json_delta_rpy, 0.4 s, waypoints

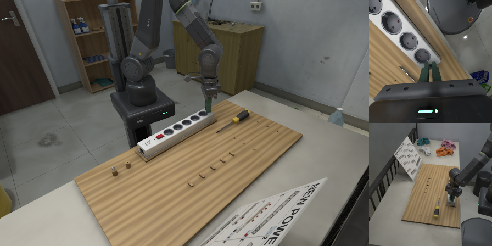R 381 175 72, -1 0 -100, -91 42 0, 7. Base. Camera 1012 -306 556, -71 41 -58, 52 86 -3

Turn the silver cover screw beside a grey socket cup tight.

{"arm": {"position": {"x": 0.0, "y": -0.1, "z": 0.0}, "rotation": {"roll": 0.0, "pitch": -0.1, "yaw": -0.1}, "grip": 0.20}, "base": {"forward": -0.1, "left": 0.5, "turn_left": 0.0}}
